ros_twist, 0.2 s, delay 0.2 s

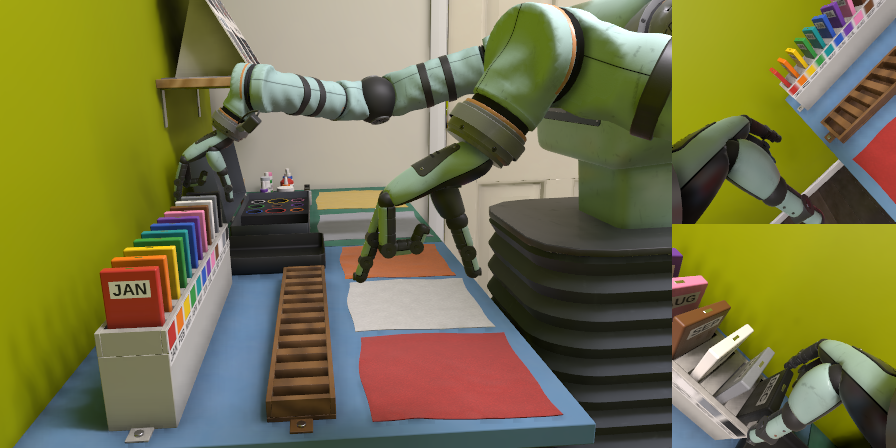R 661 -101 163, 0 0 -100, 100 0 0, 51, tips 13 -4 105, 13 82 105, 5 36 61. L 390 370 182, 0 0 -100, -100 0 0, 61, tips 13 11 103, 13 -89 104, 5 -37 62. Base. Camera 480 829 345, -4 -97 -25, -100 5 -3

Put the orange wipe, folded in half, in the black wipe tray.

right_twist: {linear: {x: -0.004, y: 0.000, z: 0.085}, angular: {x: 0.00, y: 0.00, z: 0.00}}
right_gripper: {position: 0.051}
right_thumb: {thumb_x: 0.000, thumb_y: 0.000, thumb_z: 0.000}
right_index: {index_x: 0.000, index_y: 0.000, index_z: 0.000}
right_middle: {middle_x: 0.000, middle_y: 0.000, middle_z: 0.000}
left_twist: {linear: {x: 0.000, y: 0.000, z: 0.000}, angular: {x: 0.00, y: 0.00, z: 0.00}}
left_gripper: {position: 0.061}
left_thumb: {thumb_x: 0.000, thumb_y: 0.000, thumb_z: 0.000}
left_index: {index_x: 0.000, index_y: 0.000, index_z: 0.000}
left_middle: {middle_x: 0.000, middle_y: 0.000, middle_z: 0.000}
cmd_vel: {linear: {x: 0.000, y: 0.000}, angular: {z: 0.00}}
